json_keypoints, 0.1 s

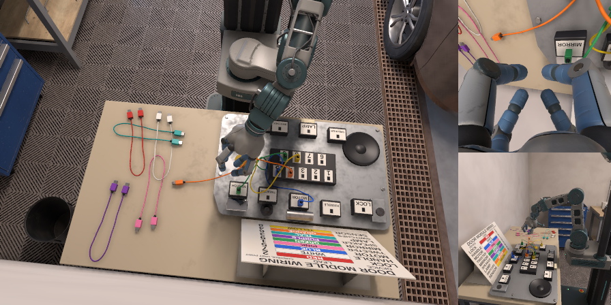R 505 -16 176, 37 -35 -86, 79 61 9, 34, tips 0 -27 157, 27 0 158, 0 26 157, -27 0 158. Base. Camera 830 6 1074, -38 -3 -93, -11 99 1
{"arm": {"points": [461.2, 26.4, 279.8, 483.8, -32.1, 173.9, 526.7, 0.8, 178.8], "thumb": [0.0, -26.9, 157.3], "index": [27.1, 0.0, 157.8], "middle": [0.0, 26.4, 157.4], "ring": [-26.9, 0.0, 157.7]}, "base": [0.0, 0.0, 0.000]}

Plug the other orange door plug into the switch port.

{"arm": {"points": [469.9, -3.3, 273.1, 486.5, -65.8, 168.3, 536.8, -46.2, 179.0], "thumb": [0.0, -27.4, 157.1], "index": [27.2, 0.0, 157.9], "middle": [0.0, 26.5, 157.5], "ring": [-26.9, 0.0, 156.9]}, "base": [0.1, 0.0, 0.000]}
